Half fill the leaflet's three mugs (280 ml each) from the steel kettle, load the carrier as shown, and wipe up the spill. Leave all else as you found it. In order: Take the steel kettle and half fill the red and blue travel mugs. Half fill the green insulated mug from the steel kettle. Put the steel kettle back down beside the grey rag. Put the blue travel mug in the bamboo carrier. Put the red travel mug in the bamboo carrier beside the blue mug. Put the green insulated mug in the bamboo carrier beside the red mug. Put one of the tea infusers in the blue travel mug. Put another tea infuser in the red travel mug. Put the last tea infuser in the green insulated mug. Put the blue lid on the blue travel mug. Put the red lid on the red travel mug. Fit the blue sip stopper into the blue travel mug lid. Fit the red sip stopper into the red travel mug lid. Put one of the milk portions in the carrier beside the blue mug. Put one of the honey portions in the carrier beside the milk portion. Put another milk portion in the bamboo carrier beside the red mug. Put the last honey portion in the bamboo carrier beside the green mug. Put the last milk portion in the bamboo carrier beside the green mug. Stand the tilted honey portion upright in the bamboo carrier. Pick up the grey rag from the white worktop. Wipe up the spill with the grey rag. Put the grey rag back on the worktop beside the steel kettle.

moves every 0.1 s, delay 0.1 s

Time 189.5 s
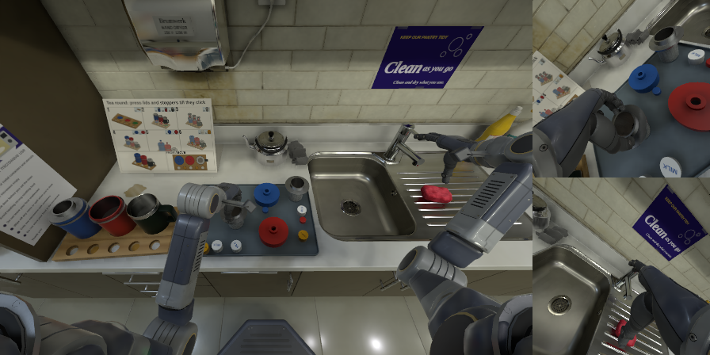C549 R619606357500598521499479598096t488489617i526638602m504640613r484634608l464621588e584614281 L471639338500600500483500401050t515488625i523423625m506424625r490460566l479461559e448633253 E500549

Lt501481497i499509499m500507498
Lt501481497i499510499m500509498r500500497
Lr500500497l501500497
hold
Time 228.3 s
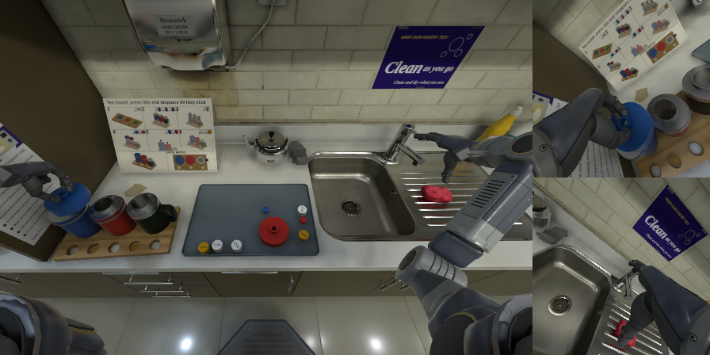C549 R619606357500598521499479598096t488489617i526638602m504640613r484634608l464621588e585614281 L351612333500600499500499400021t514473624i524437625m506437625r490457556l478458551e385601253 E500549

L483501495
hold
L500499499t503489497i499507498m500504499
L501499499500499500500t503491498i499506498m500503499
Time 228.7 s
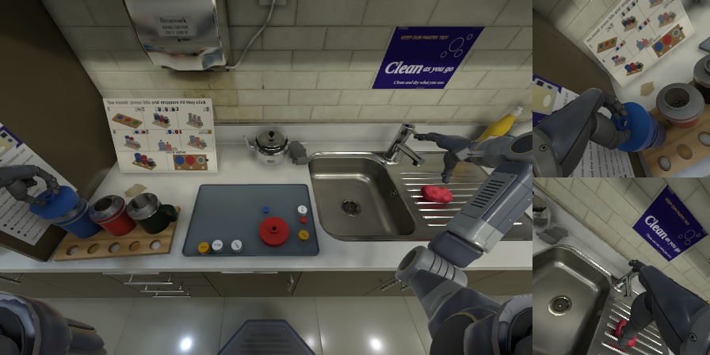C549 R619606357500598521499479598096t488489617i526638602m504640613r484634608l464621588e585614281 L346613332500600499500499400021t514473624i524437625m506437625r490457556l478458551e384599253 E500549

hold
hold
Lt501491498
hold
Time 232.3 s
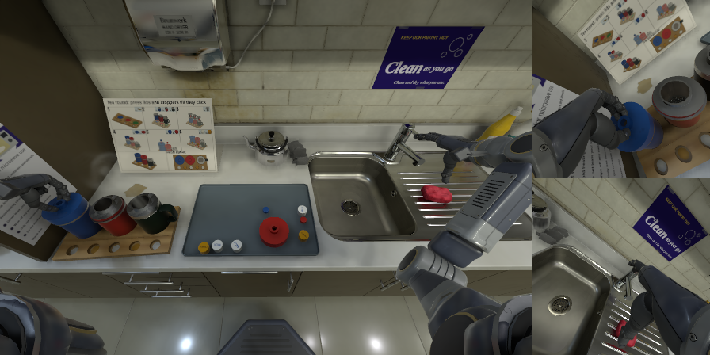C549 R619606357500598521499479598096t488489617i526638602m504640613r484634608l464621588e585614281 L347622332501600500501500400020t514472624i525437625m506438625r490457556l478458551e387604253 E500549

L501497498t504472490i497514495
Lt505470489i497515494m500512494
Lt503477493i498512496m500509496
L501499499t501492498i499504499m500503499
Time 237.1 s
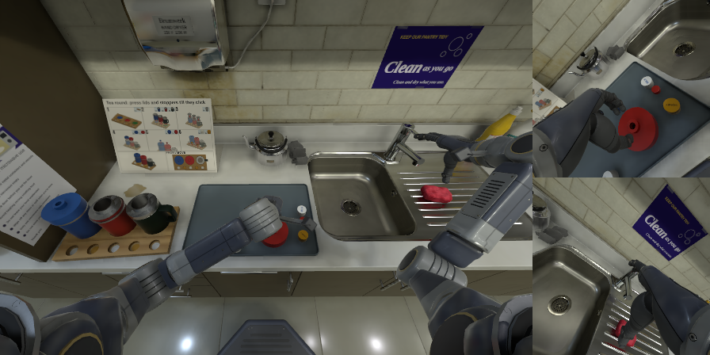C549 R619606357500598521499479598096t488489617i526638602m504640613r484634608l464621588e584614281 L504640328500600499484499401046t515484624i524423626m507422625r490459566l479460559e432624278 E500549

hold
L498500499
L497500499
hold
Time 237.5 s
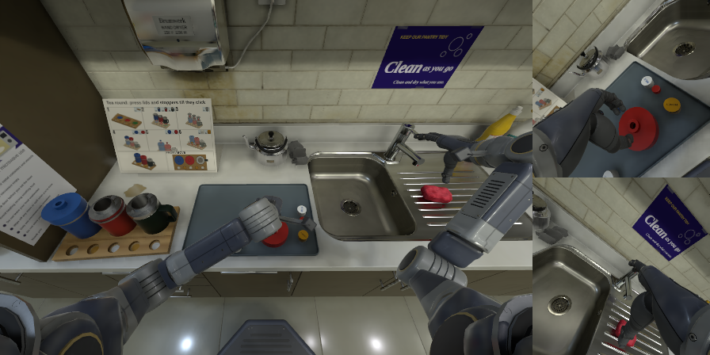C549 R619606357500598521499479598096t488489617i526638602m504640613r484634608l464621588e584614281 L504641328500600499484499401046t515484624i524423626m507422625r490459566l479460559e432624278 E500549

hold
hold
L499510499
L500521499e496504489
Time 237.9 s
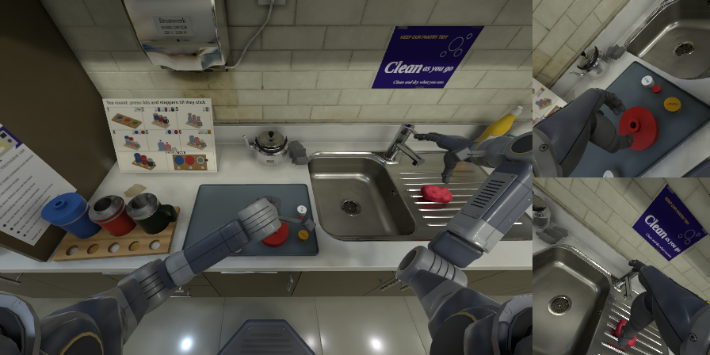C549 R619606357500598521499479598096t488489617i526638602m504640613r484634608l464621588e584614281 L503641328500600500483500401046t515484624i524423626m507422625r490459566l479460559e432624277 E500549

L499523499501500500500e496505488
L499519499
L499511498
L499503499
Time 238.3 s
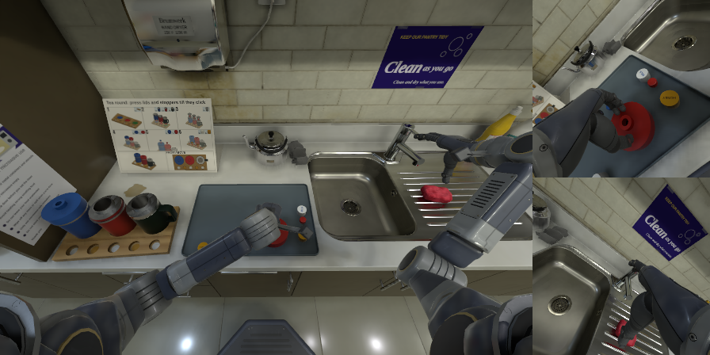C549 R619606357500598521499479598096t488489617i526638602m504640613r484634608l464621588e584614281 L504650328500600500483500401046t515484624i524423626m507422625r490459566l479460559e431626272 E500549

hold
hold
Lt500495500i500505500m500505500
hold
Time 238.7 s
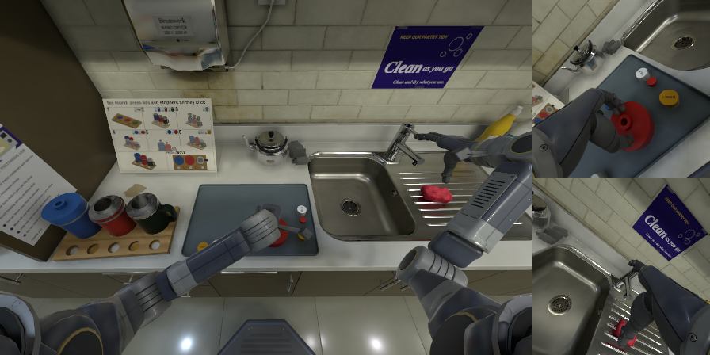C549 R619606357500598521499479598096t488489617i526638602m504640613r484634608l464621588e584614281 L503650328500600500483500401046t515484624i524423626m507423625r490459566l479460559e431626272 E500549

Li500506500m500505500
Lt500496500i500506500m500505500
Lt500496500i500506500m500505500
Lt500496500i500506500m500505500
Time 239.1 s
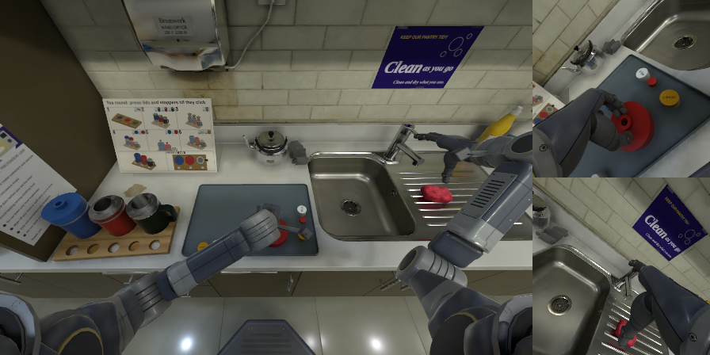C549 R619606357500598521499479598096t488489617i526638602m504640613r484634608l464621588e584614281 L503650328500600500484500401034t515479624i524430626m507429625r490459566l479460559e431626272 E500549

Lt500496500i500506500m500505500
Lt500496500i500506500m500505500
Lt500496500m500505500
Lt500501500i500501499m500505500
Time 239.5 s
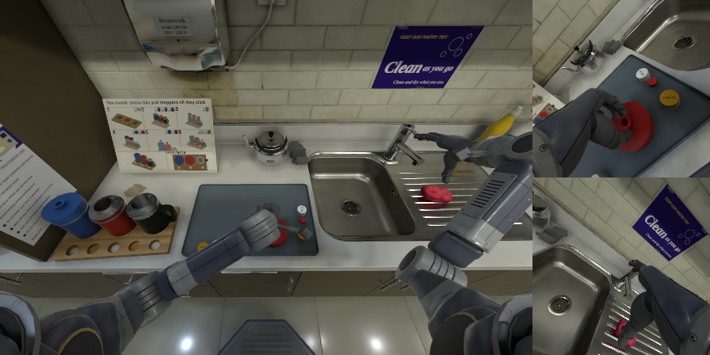C549 R619606357500598521499479598096t488489617i526638602m504640613r484634608l464621588e584614281 L503650328500600500484500401025t515475625i524435626m507436625r490459566l479460559e431626272 E500549

Lt500498500i500504499m500501500
Lt500492499i499506499m499502499r500500499
Lt501486497i499508498m499504498r500500497l500500497
Lt501483495i499509497m499506497
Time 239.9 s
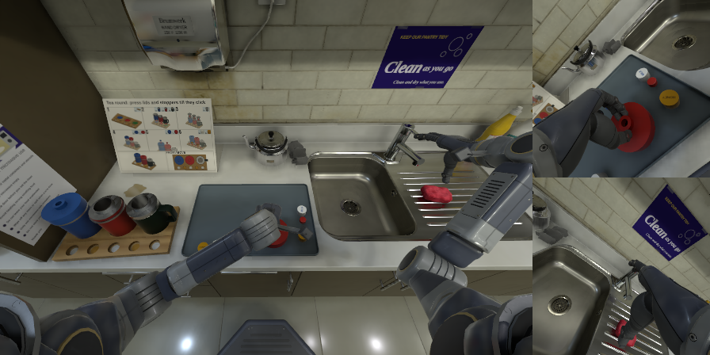C549 R619606357500598521499479598096t488489617i526638602m504640613r484634608l464621588e584614281 L503650328500600500483500401023t515475625i524437626m506437625r490459565l479460559e431626272 E500549

Lr500500497
Lt501483496i498510498m500507498r500500497l500500498
Lm500507498l501499498
Lr500500497l501499498
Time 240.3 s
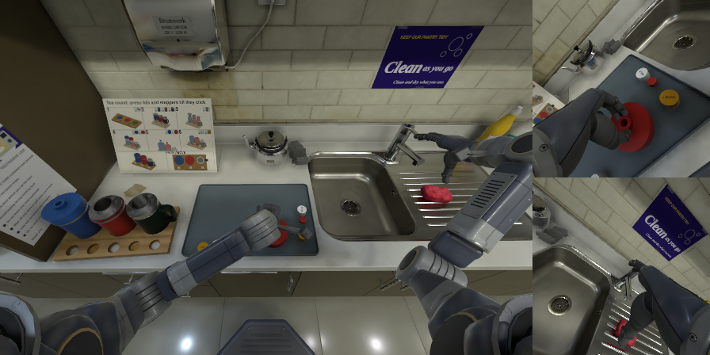C549 R619606357500598521499479598096t488489617i526638602m504640613r484634608l464621588e584614281 L503650328500600500483500401022t515474624i524437626m506437625r490459562l479460556e431626272 E500549

Lt502484496i498509497r500500497l500499498
L499493499
L499480499r500499497l500500498
L498465499
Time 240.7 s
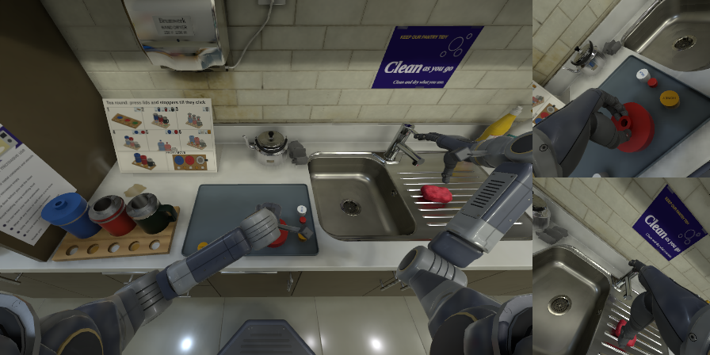C549 R619606357500598521499479598096t488489617i526638602m504640613r484634608l464621588e584614281 L503648328500600500484500401022t515474625i524437626m506438625r490459559l479459553e431626272 E500549

L497453499l500499498
L491449499r499499498e503481532
L483451500e498481527
L472459500e491486516
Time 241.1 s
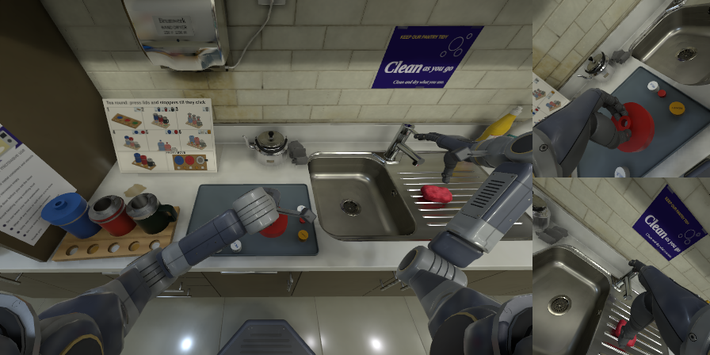C549 R619606357500598521499479598096t488489617i526638602m504640613r484634608l464621588e584614281 L501628328500600500484500401022t515474625i524437626m506438625r490458556l478458551e432621283 E500549

L461469500
L453479501
L448488502
L446494502
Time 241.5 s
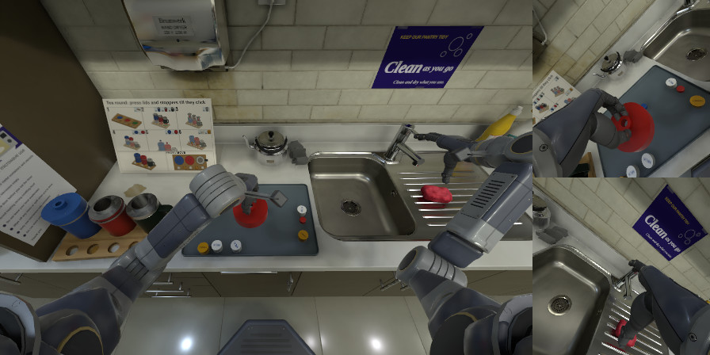C549 R619606357500598521499479598096t488489617i526638602m504640613r484634608l464621588e584614281 L481616329500600500483500401022t515474625i524437626m506438625r490458556l478458551e423618282 E500549

L446497502e475506472
L446498502
L445498502
L445497502
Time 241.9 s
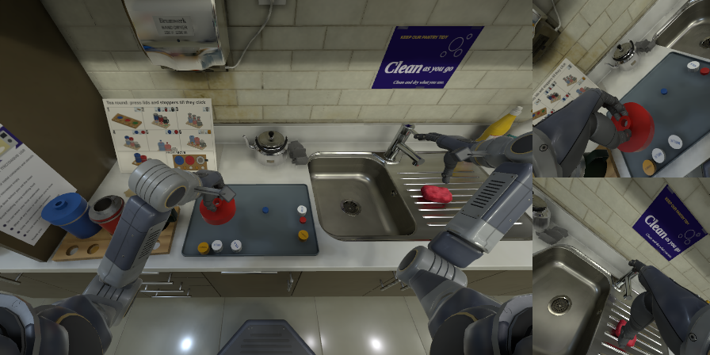C549 R619606357500598521499479598096t488489617i526638602m504640613r484634608l464621588e584614281 L460615330500600500483500401022t515474625i524437626m506438625r490458556l478458551e416621272 E500549

L446497502
L446498502
L446498502e486497484
L446498502500500501500e484494487
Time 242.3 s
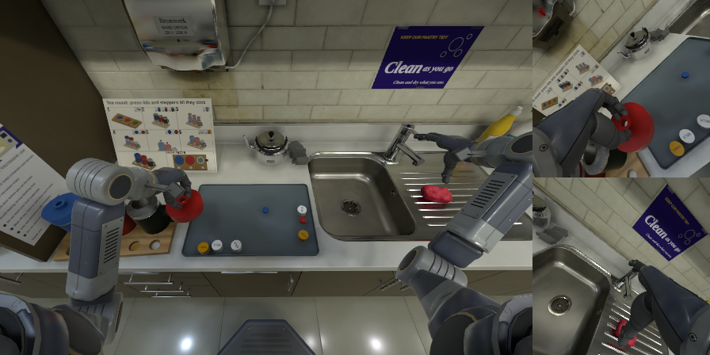C549 R619606357500598521499479598096t488489617i526638602m504640613r484634608l464621588e584614281 L434614331501600500483500401022t515474625i524437626m506438625r490458556l478458551e409622260 E500549

L446497502
L446497502
L446497502
L446498502
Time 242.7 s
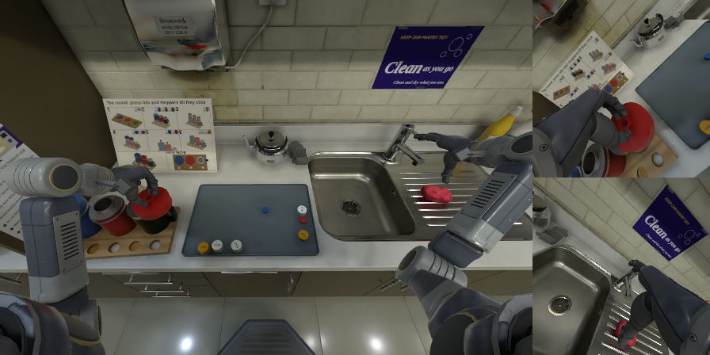C549 R619606357500598521499479598096t488489617i526638602m504640613r484634608l464621588e585614281 L413613332500600500483500401022t515474625i524437626m506438625r490458556l478458551e405620257 E500549

L446497502
L446497502e481485497
L446498501
L451499501
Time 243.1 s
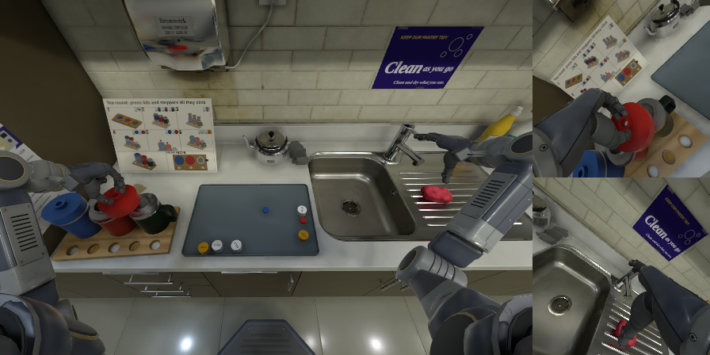C549 R619606357500598521499479598096t488489617i526638602m504640613r484634608l464621588e585614281 L386613333500600500483500401022t515474625i524437626m506438625r490458556l478458551e396613255 E500549

L461500501
L476501501
L490500500
hold
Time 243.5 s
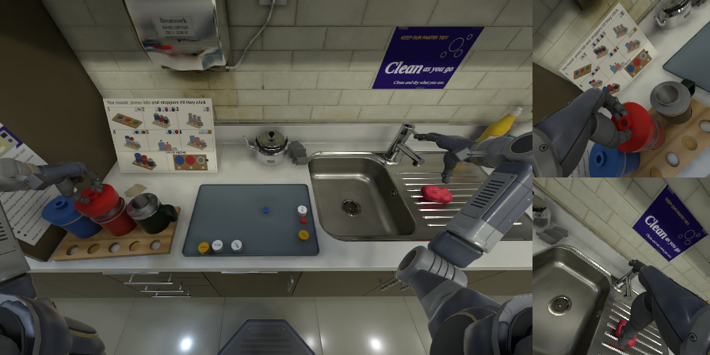C549 R619606357500598521499479598096t488489617i526638602m504640613r484634608l464621588e585614281 L375613334500600500483500401022t515474625i524437626m506438625r490458556l478458551e393610255 E500549

L501499498
hold
hold
hold
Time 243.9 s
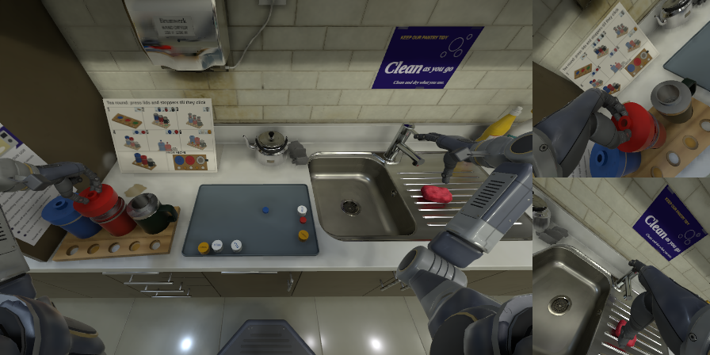C549 R619606357500598521499479598096t488489617i526638602m504640613r484634608l464621588e585614281 L375613334500600500483500401022t515474625i524437626m506438625r490458556l478458551e393610255 E500549

hold
hold
L502499499
hold
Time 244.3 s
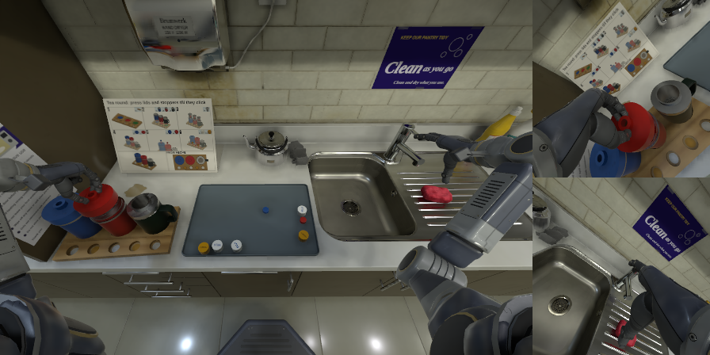C549 R619606357500598521499479598096t488489617i526638602m504640613r484634608l464621588e585614281 L375613334500600500483500401022t515474625i524437626m506438625r490458556l478458551e393610255 E500549

hold
hold
L502499499
L502500500500500499500
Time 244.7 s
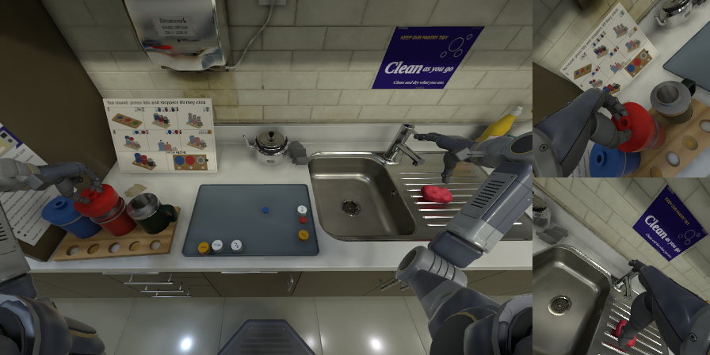C549 R619606357500598521499479598096t488489617i526638602m504640613r484634608l464621588e585614281 L375613334500600500483500401022t515474625i524437626m506438625r490458556l478458551e393610255 E500549

L502507500
L501515500
L500514499
L500509499
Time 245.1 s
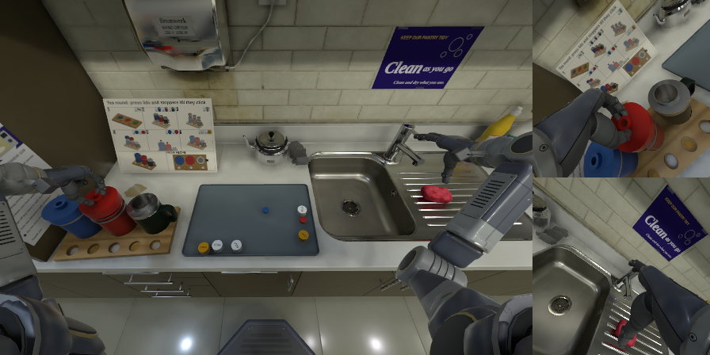C549 R619606357500598521499479598096t488489617i526638602m504640613r484634608l464621588e585614281 L376617335501600500483500401022t515474625i524437626m506438625r490458556l478458551e394612255 E500549

L500506498
L500505498
L500504499
L500504499
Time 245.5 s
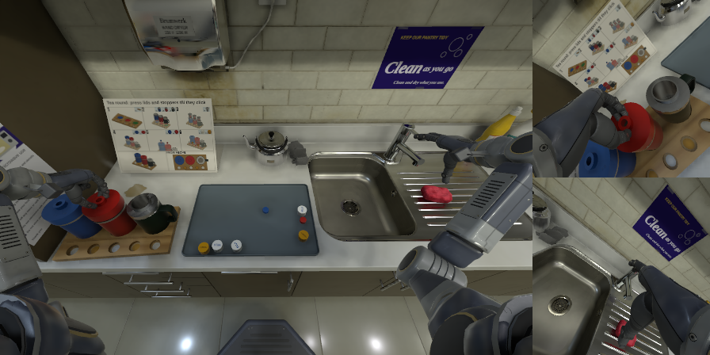C549 R619606357500598521499479598096t488489617i526638602m504640613r484634608l464621588e585614281 L376620334501600500483500401022t515474625i524437626m506438625r490458556l478458551e396613254 E500549

L501503499
hold
hold
Lt503480494i498511496m500509496r500499500
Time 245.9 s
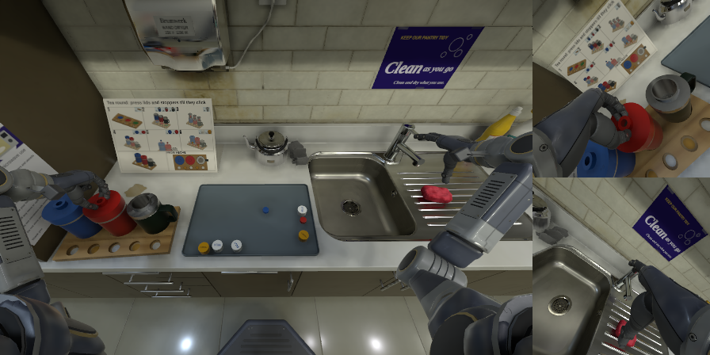C549 R619606357500598521499479598096t488489617i526638602m504640613r484634608l464621588e585614281 L376621334501600500483500401022t514474625i524437626m506438625r490458556l478458551e397614254 E500549

L501500499t504470490i498516495m500513494
L501503499t504467488i497517494m500515493
L501506499t505466487i497518494
L501508499t505467487
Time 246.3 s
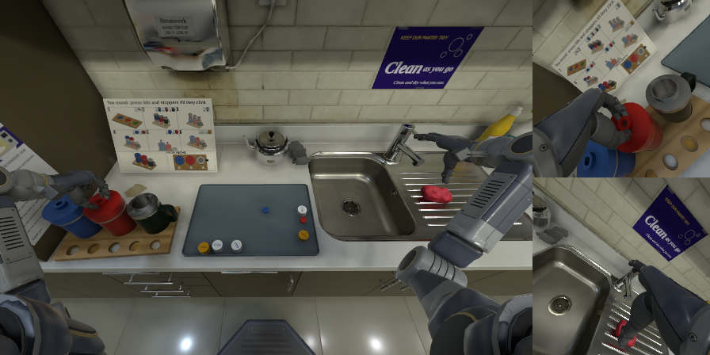C549 R619606357500598521499479598096t488489617i526638602m504640613r484634608l464621588e585614281 L376622335500600501483501401021t514474625i523438626m507438625r490457556l478458551e397614254 E500549

L501511499
L501511499
hold
L501507499
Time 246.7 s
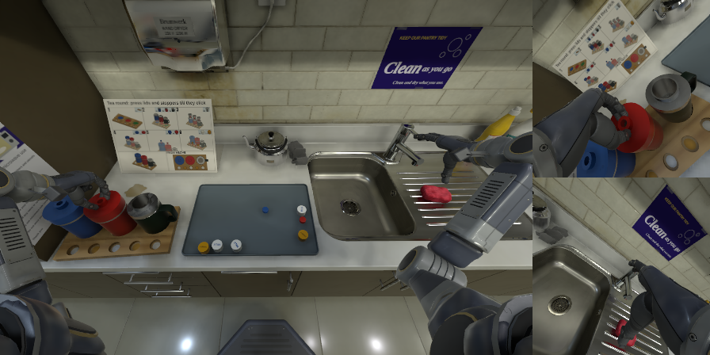C549 R619606358500598521499479598096t488489617i526638602m504640613r484634608l464621588e584614282 L375622335500600501484501401021t514474624i523439626m507438625r490457556l478458551e397615254 E500549

L501503499
L501500499
L501497499
L501496499
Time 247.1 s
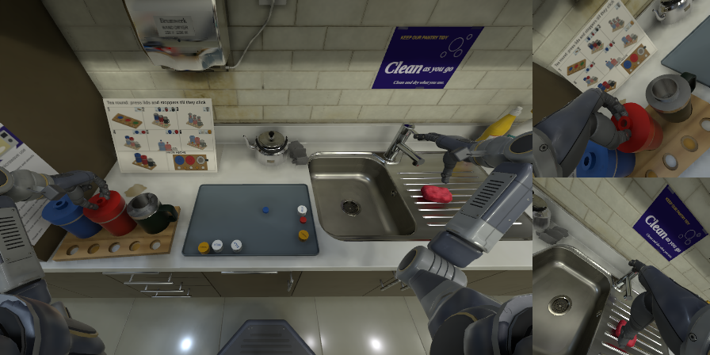C549 R619606358500598521499479598096t488489617i526638602m504640613r484634608l464621588e585614281 L376621334501600500483500401021t514474624i523438626m507438625r490457556l478458551e397614254 E500549

hold
Lt504467488i497518493
hold
Lt502475492i498514495m499511495
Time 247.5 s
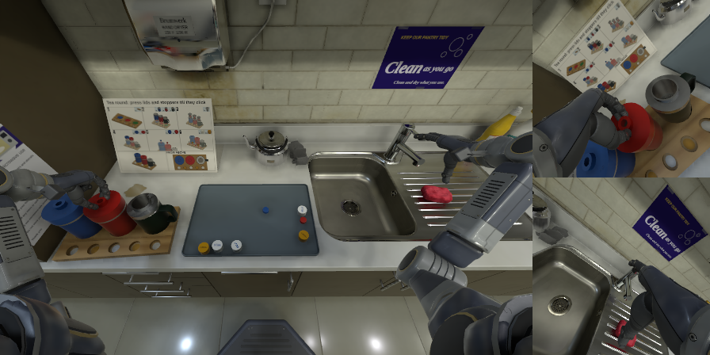C549 R619606357500598521499479598096t488489617i526638602m504640613r484634608l464621588e585614281 L376621334501600500483500401021t514474624i523438626m507438625r490457556l478458551e397614254 E500549

L501499499t501491498i500505499m499504499
L501500499t500501500i500499500m500499500
Lt500502500i500498500m500498500
Lt500502500i499496500m501496500
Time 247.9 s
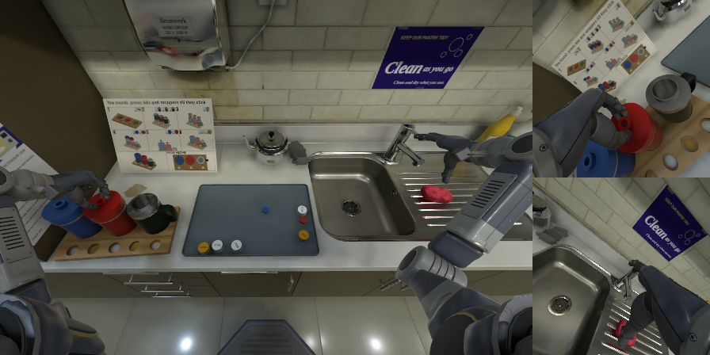C549 R619606357500598521499479598096t488489617i526638602m504640613r484634608l464621588e585614281 L376621335501600500483500401024t514476625i524437626m507437626r490457556l478458551e397614254 E500549

Lt501503500i500495500m500496500
L501499499t501510500i500487500m500488500r500501502l501502502
L505491499i500488499m499489500r500502506l500501503e495495500
L511483500t500505500r500501504l501502506
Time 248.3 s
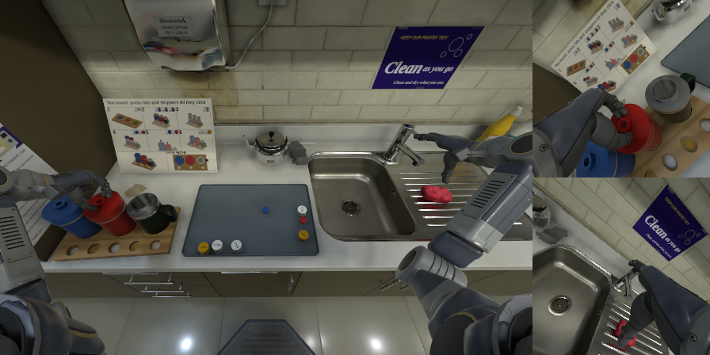C549 R619606357500598521499479598096t488489617i526638602m504640613r484634608l464621588e585614281 L376621335501600500483500401039t515482625i524428626m507429626r490458557l479459552e397614254 E500549

L527484501t500500499r500501503l500501505
L545490504t500498500r500500502l500500503
L554495505l500500502
L555498505r500500502
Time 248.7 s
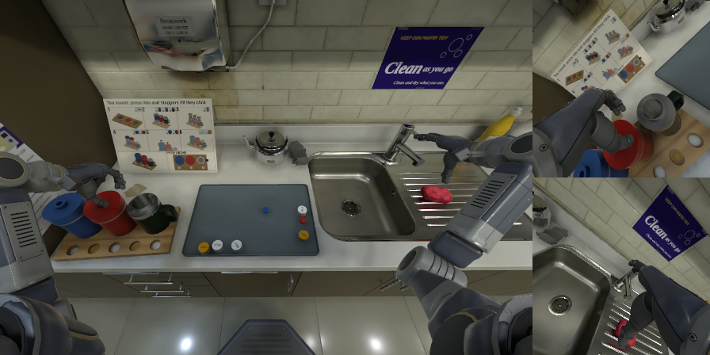C549 R619606357500598521499479598096t488489617i526638602m504640613r484634608l464621588e585614281 L390615336500600500483500401046t515484624i523422625m506423626r490459562l478460557e398614255 E500549

L555500505r500500502
L555500505r500500502l500500501e510505510
L554499505r500500502
L554499505r500500502
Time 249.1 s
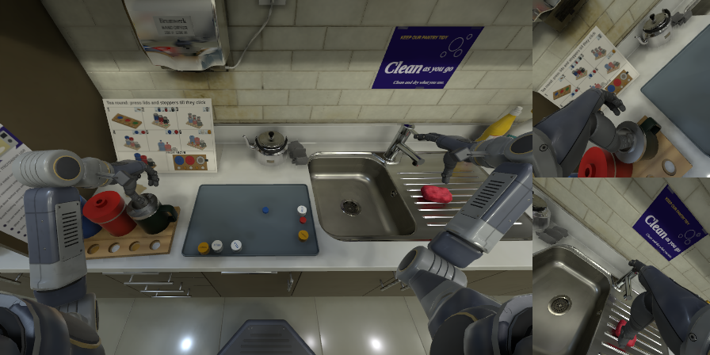C549 R619606357500598521499479598096t488489617i526638602m504640613r484634608l464621588e585614281 L417615339500600500484500401046t515484625i523422625m506423626r490459564l478460559e404618260 E500549

L555500505l501501501
L555500505r500501501
L554500505
L554499505e509494525
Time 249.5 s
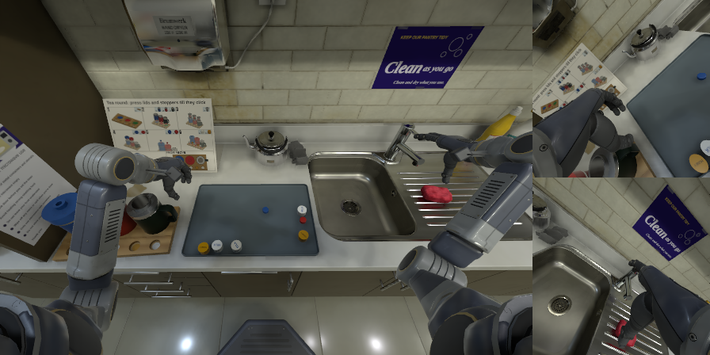C549 R619606357500598521499479598096t488489617i526638602m504640613r484634608l464621588e585614281 L438615342500600500484500401046t515484625i523422625m506423626r490460566l479461560e408619266 E500549

L554499505
L554500505
L554500505
L554499505
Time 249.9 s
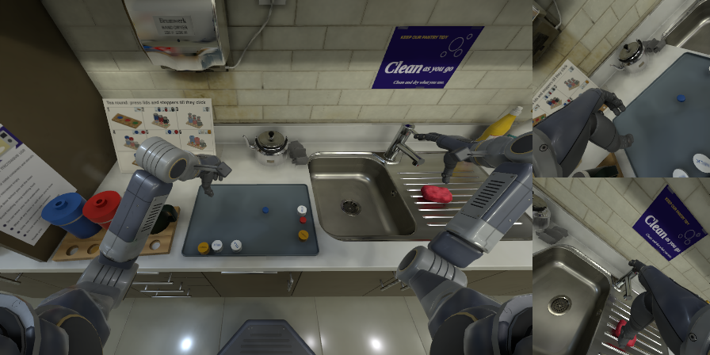C549 R619606357500598521499479598096t488489617i526638602m504640613r484634608l464621588e585614281 L462615345500600500483500401046t515484625i523422625m506423626r490460566l479461560e414616278 E500549

L554499505e523487530
L553501505e525487528
L549508504e526492520
L543517503e523498511
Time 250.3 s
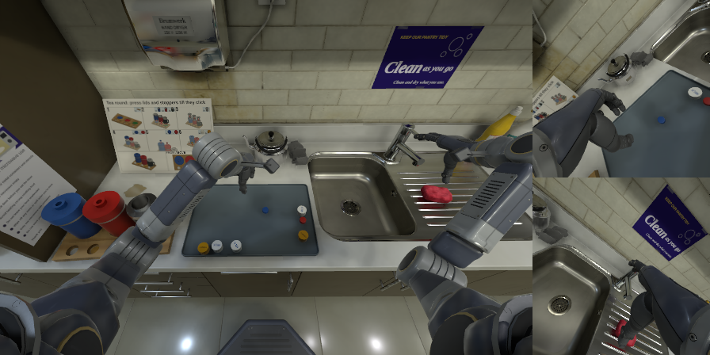C549 R619606357500598521499479598096t488489617i526638602m504640613r484634608l464621588e584614281 L486616347500600500483500401046t515484625i523422625m506423626r490460566l479461560e424611291 E500549

L528529502
L514540500
L504544499
L499543499
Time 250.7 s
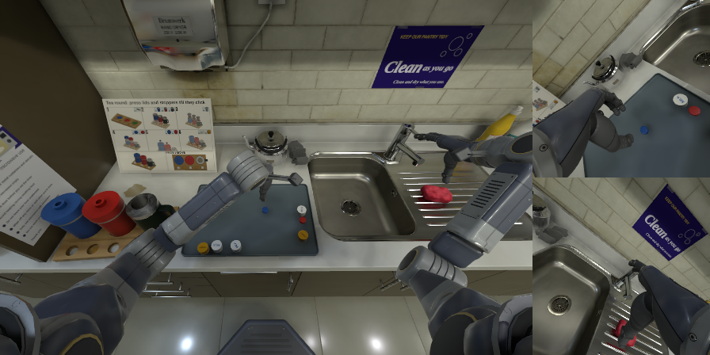C549 R619606357500598521499479598096t488489617i526638602m504640613r484634608l464621588e584614281 L497633348500600500483500401046t515484625i523422625m506423626r490460566l479461560e430616288 E500549

L498537499
L499528499e497508488
L499515499e497502495
L499504499e499500499
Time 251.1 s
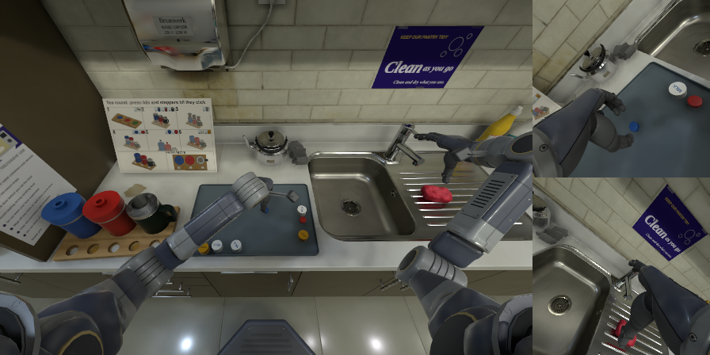C549 R619606357500598521499479598096t488489617i526638602m504640613r484634608l464621588e584614281 L497645348500600500483500401046t515484625i523422625m506423626r490460566l479461560e430620282 E500549

L499500499500500500500e501500500
hold
hold
hold
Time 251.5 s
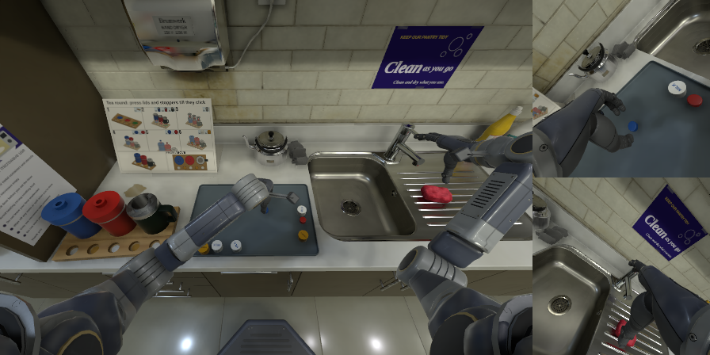C549 R619606357500598521499479598096t488489617i526638602m504640613r484634608l464621588e584614281 L497645348500600500483500401046t515484625i523422625m506423626r490460566l479461560e430620282 E500549

hold
L498499499
L497499499
hold
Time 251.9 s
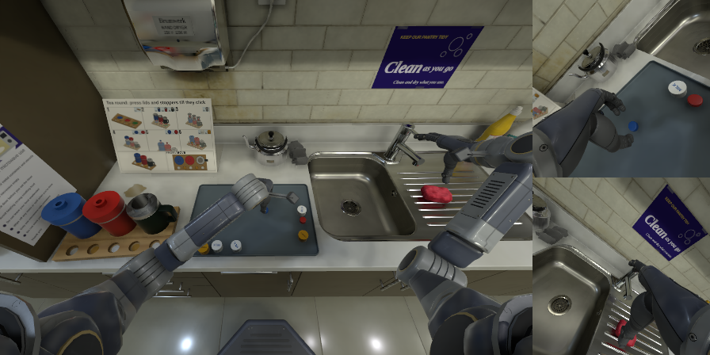C549 R619606357500598521499479598096t488489617i526638602m504640613r484634608l464621588e584614281 L497645348500600500483500401046t515484625i523422625m506423626r490460566l479461560e430620282 E500549

hold
hold
L499510499t500496500i500501500m500502500
L498521500t501486498i500506499m500507498r500499498l500499498
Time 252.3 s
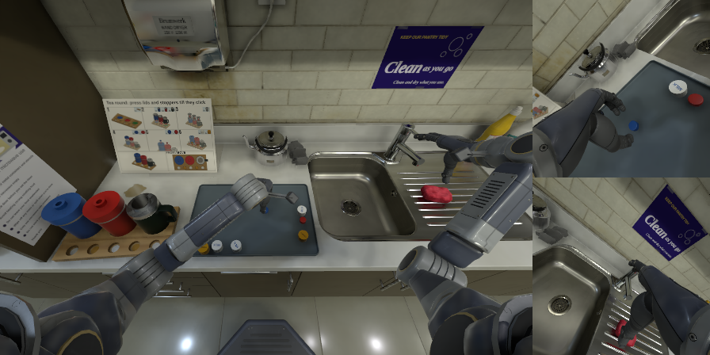C549 R619606357500598521499479598096t488489617i526638602m504640613r484634608l464621588e584614281 L497646349500600500483500401046t515484625i523422625m506423626r490460566l479461560e430620282 E500549

L498523499t500495499i500502500m500503499r500499500l500500499
L498519499t501485497i500508499m500508498r500500498l500499498
L499511499t500506501i500499501m500498501r500500501l500500501
hold
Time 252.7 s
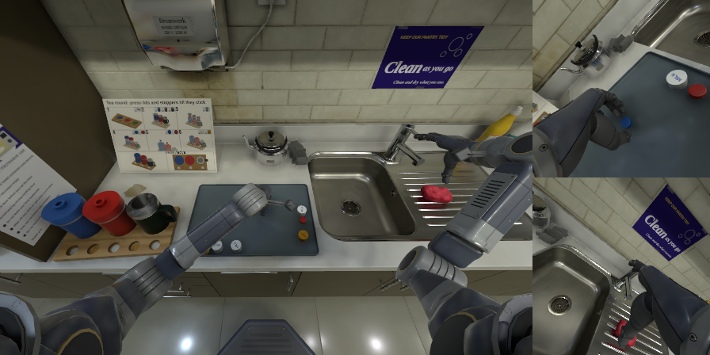C549 R619606357500598521499479598096t488489617i526638602m504640613r484634608l464621588e584614281 L496655349500600500483500401028t515472623i523428625m506430624r490460565l479461558e430623278 E500549

hold
Li500499500
hold
L500499498
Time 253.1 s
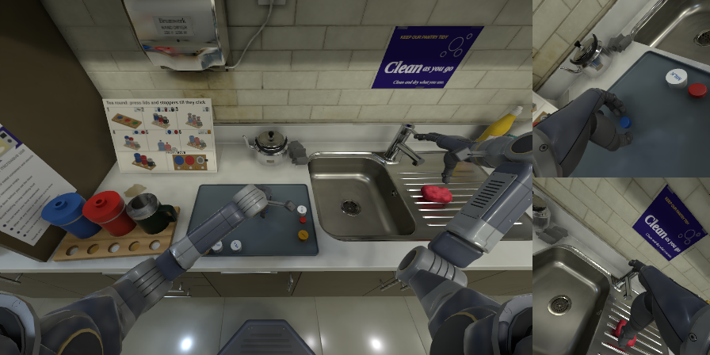C549 R619606357500598521499479598096t488489617i526638602m504640613r484634608l464621588e584614281 L497655349500600500483500401040t515480625i523426626m506426625r490459566l478461560e430623277 E500549

L501499498
hold
L499500499
hold
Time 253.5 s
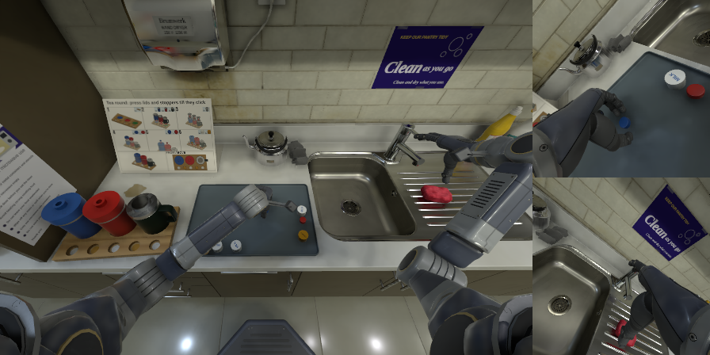C549 R619606357500598521499479598096t488489617i526638602m504640613r484634608l464621588e584614281 L497655348500600500483500401040t515480625i523426626m506426625r490459566l478461560e430623278 E500549

hold
Lt500495500i500505500m500504500
Lt500494500m500505500
Li500506500m500505500
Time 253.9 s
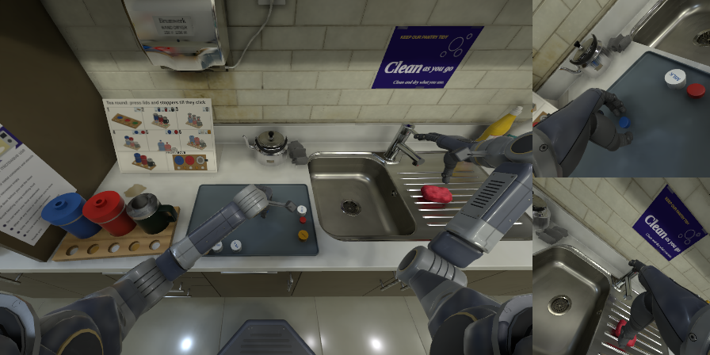C549 R619606357500598521499479598096t488489617i526638602m504640613r484634608l464621588e584614281 L497655348500600500483500401036t515479625i523428626m506428625r490459566l478461560e430623277 E500549

Lt500495500i500506500m500505500
Lt500495500i500506500m500505500
Li500506500m500505500
Lt500495500i500506500m500505500
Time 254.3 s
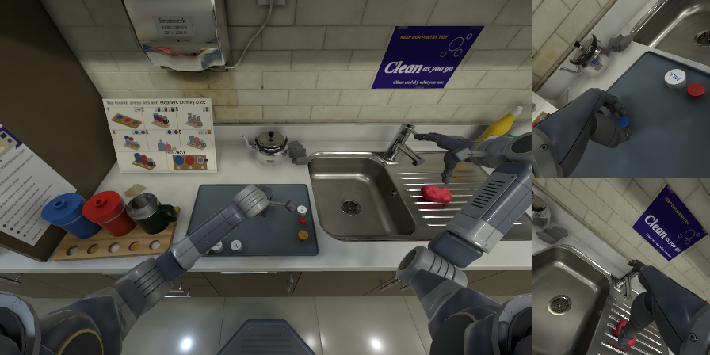C549 R619606357500598521499479598096t488489617i526638602m504640613r484634608l464621588e584614281 L497655348500600500483500401021t515471625i523436626m506435625r490459566l478461560e430623277 E500549

Lt500495500i500506500m500505500
Lt500495500i500506500m500505500
Lt500498499i500502499m500501499
Lt500493498i499503499m500502499r500500499l500500499
